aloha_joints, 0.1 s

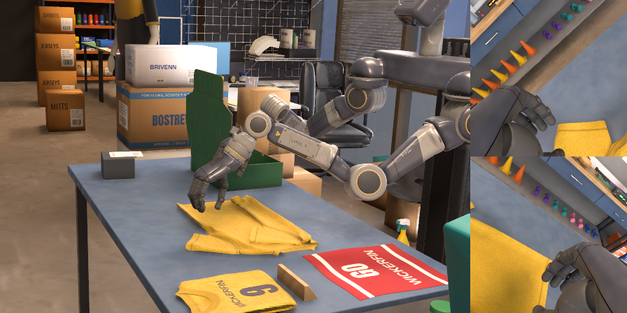R joints 65 57 -75 113 34 -83 42, 508 -266 913, 11 -1 -99, 98 -14 11, 32, tips 15 23 124, 21 70 125, 4 70 126, -12 71 122, -28 72 109. L joints -15 62 -18 52 3 -76 22, 678 -23 906, 1 -1 -100, -99 13 -1, 32, tips 15 -24 124, 21 -70 126, 4 -70 125, -12 -71 121, -28 -72 109. Torso joints 521. Base. Camera 1233 1330 1385, -41 -88 -23, -91 41 3
[-0.262, 1.085, -0.310, 0.901, 0.054, -1.332, 0.381, 0.33, 0.015, -0.024, 0.124, 0.021, -0.070, 0.126, 0.004, -0.070, 0.125, -0.012, -0.071, 0.121, -0.028, -0.072, 0.109, 1.127, 0.999, -1.306, 1.979, 0.585, -1.441, 0.727, 0.33, 0.015, 0.023, 0.124, 0.021, 0.070, 0.125, 0.004, 0.070, 0.126, -0.012, 0.071, 0.122, -0.028, 0.072, 0.109, 0.521, 0.000, 0.000, 0.000]

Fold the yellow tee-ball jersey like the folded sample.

[-0.222, 1.125, -0.474, 0.852, 0.175, -1.281, 0.438, 0.33, 0.015, -0.024, 0.124, 0.021, -0.070, 0.126, 0.005, -0.071, 0.125, -0.012, -0.070, 0.121, -0.027, -0.072, 0.109, 1.126, 1.000, -1.305, 1.980, 0.585, -1.442, 0.727, 0.33, 0.015, 0.023, 0.124, 0.021, 0.070, 0.125, 0.004, 0.070, 0.126, -0.012, 0.070, 0.122, -0.027, 0.072, 0.109, 0.521, 0.000, 0.000, 0.000]
